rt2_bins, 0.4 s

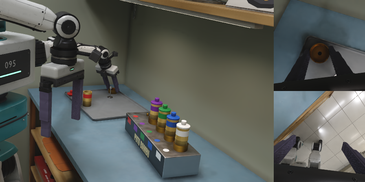R 424 -121 260, 0 0 -100, 0 -100 0, 128. L 78 931 30, 10 47 -88, 98 -20 0, 53. Base. Camera 911 -870 637, -34 89 -29, 92 38 9

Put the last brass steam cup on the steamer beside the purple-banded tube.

0 128 128 128 128 128 128 0 129 127 140 128 128 127 170 128 128 128
